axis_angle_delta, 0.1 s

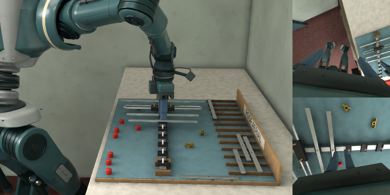R 220 -445 74, 0 1 -100, -73 -69 0, 20. L 352 -10 337, 0 0 -100, 0 -100 0, 110. Base. Camera -775 -1076 564, 77 54 -34, 57 -82 0

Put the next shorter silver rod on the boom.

right position: -0.8 -5.3 0.2; rotation: 0.00 0.00 1.00 13.5
left position: 0.0 0.0 0.0
